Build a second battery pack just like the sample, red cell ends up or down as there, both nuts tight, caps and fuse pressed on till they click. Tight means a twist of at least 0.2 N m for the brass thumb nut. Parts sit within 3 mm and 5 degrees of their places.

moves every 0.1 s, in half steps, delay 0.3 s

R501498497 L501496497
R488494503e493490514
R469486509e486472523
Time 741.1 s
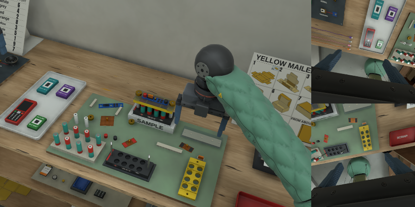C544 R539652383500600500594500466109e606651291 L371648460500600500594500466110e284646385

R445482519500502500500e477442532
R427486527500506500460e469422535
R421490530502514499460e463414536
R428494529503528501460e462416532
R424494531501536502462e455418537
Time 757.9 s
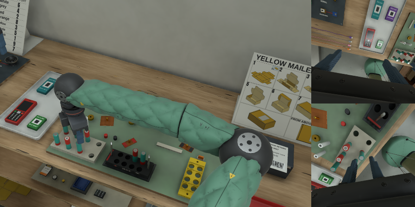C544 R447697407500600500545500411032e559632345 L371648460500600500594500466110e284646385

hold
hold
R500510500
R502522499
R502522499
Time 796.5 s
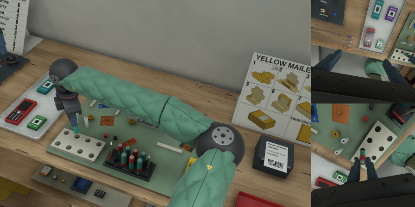C544 R441694424500600500545500410016e547638354 L371648460500600500594500466110e284646385

R576444445
R585468439
R589486435
R589500435
R586514437e571518438
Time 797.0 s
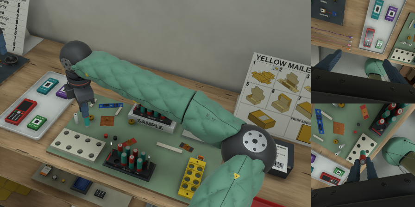C544 R456674413500600500544500410016e559627343 L371647459500600500594500466110e284646385

R569546448
R549574463
R526590480
R509590492
R501572497
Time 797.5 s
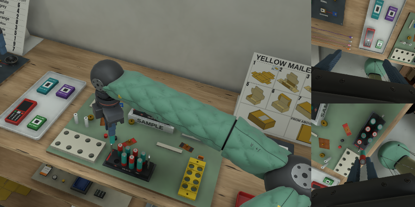C544 R477680398500600500545500411016e579631326 L371647459500600500594500466110e284646385

R499544498
R500520496e495514509
R503504497e494504507
hold
hold
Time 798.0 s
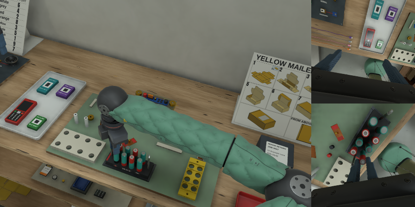C544 R479699397500600500544499410016e583642325 L371648460500600500594500466110e284646385

R499502498
R499508498
R501510497
R501510497
R501510497
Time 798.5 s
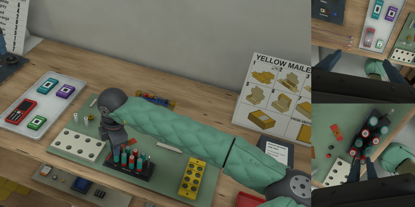C544 R479700397500600500544500410016e583642325 L371648460500600500594500466110e284646385

R501510497
hold
hold
hold
R501498497500500500515
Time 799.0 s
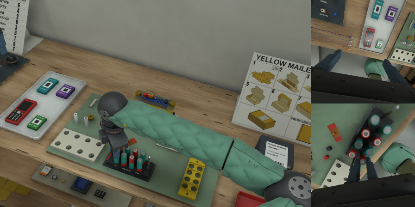C544 R479703397500600500545500410016e583644325 L371648459500600500594500466110e284646385

R501498497500500500505
hold
hold
hold
hold
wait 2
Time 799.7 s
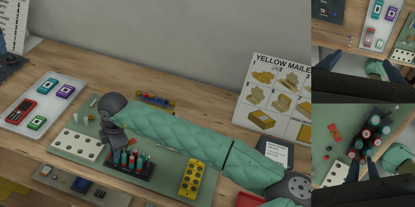C544 R479703397500600500544500410021e583644325 L371648459500600500594500466110e284646385

hold
hold
R501476497
R499454498
R495430504
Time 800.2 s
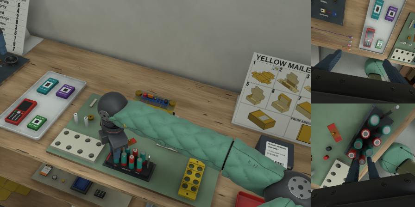C544 R479703397500600500545500410021e583644325 L371648459500600500594500466110e284646385

R490424511500504500509e481466512
R475438533500520500500e463466531
R459462557500536500500
R449484572500542500500
R447494578500544500500
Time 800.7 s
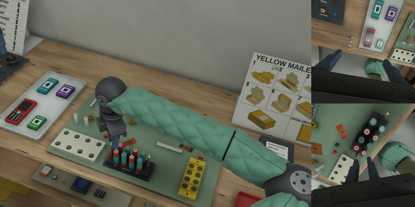C544 R478689399500600500542500409021e582638326 L371648459500600500594500466110e284646385

R445498579502546499500
R444500577503546501500
R444504577503552501500e419496559
R448512575502554499500
R450526570502546499500
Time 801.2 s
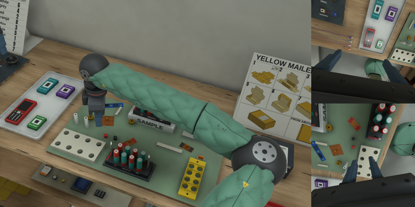C544 R463686420500600499502499400030e565633340 L371648460500600500594500466110e284646385

R456546560503534501500
R472560541503518501500
R484566524
R495554509
R498538501
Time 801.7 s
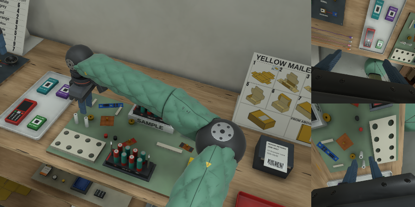C544 R450694438500600499464499407030e546634353 L371648460500600500594500466110e284646385

R501518497
hold
hold
hold
R501510497
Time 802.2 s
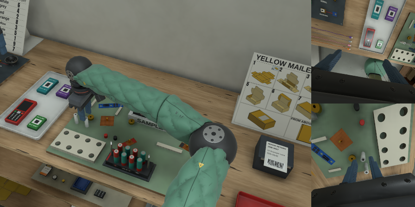C544 R448705441500600500463500407030e543641357 L371648459500600500594500466110e284646385

R499522498
R499524498
R502516499
R501506497
R501500497
R501496497500500500470
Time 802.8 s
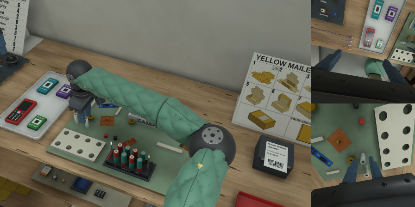C544 R448709441500600500463500407030e543643357 L371648460500600500594500466110e284646385

hold
hold
R501498497
hold
hold
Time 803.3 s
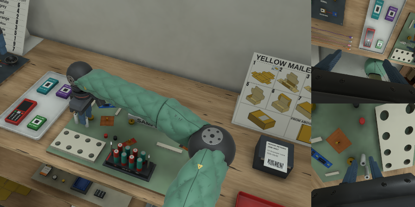C544 R448711441500600500463500407029e543644357 L371648459500600500594500466110e284646385

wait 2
R501474497
R503448497
R508422492
R515408485
R529404472e517456479
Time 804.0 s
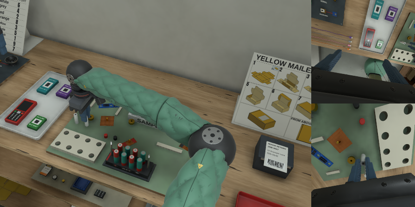C544 R448707441500600500463500407012e543643357 L371648460500600500594500466110e284646385

R544410461
R558426448
R568444440
R578458433
R581474430
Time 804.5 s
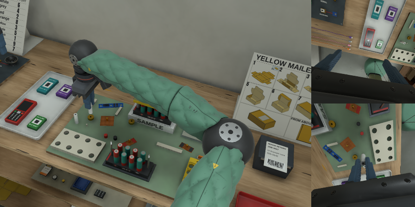C544 R456685435500600500463500407012e549631351 L371647459500600500594500466110e284646385

R583484429
R583492429e568506440
R582496427e568510436
R580498428e565514435
R584502427e565514428
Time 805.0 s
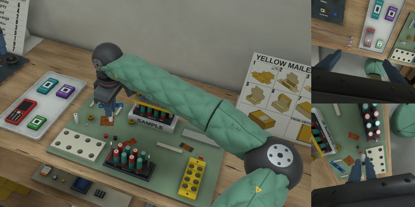C544 R477677417500600501463500407012e570627334 L371648459500600500594500466110e284646385

R583502429
R576504434
R570508439
R547516458
R525518478
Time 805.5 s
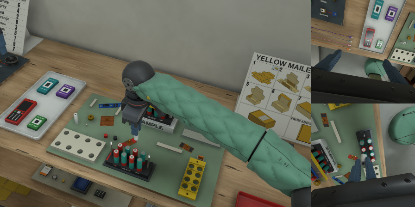C544 R498678398500600500463500407012e589629313 L371648459500600500594500466110e284646385

R510512489
hold
R501498497
hold
R501500497
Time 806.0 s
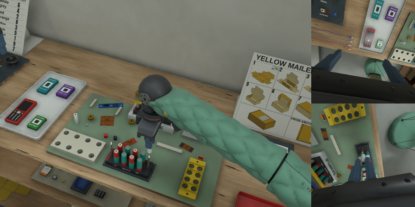C544 R507681390500600500463500407012e597633302 L371648460500600500594500466110e284646385

R502510499
R502520499502500499500
R502522499
R501518497
R501516497e496508511
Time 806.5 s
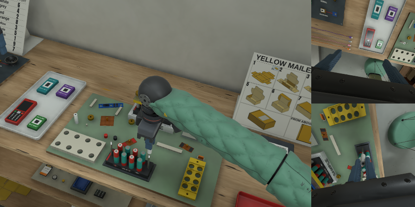C544 R507683391500600500463500407012e597634302 L371648459500600500594500465110e284646385

R501518497e496508511
R501530497e500516509
R501544497
R501554497
R501556497
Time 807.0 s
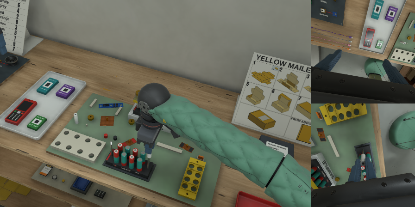C544 R507689391501600501463501407012e598636302 L371648459500600500594500466110e284646385

R501544497
R501532497
R501520497
R501514497
hold
